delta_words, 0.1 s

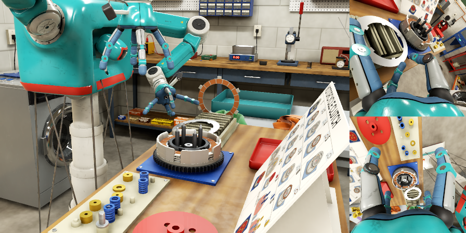R -78 92 719, -1 100 0, -24 -1 97, 126, tips 0 -73 123, 72 0 123, 0 72 123, -72 0 123. L -2 298 1121, 32 37 -87, 0 -92 -40, 16, tips 0 15 124, 96 0 109, 0 -15 123, -96 0 108. Base. Camera 1242, 0 28 96, 100 -2 0

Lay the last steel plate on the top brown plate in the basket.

R right 0 L left 6 down 13 away 5 tipnear 1 ccw 14 tipright 1t500501499i500500500m500499500r501500501 B500500500
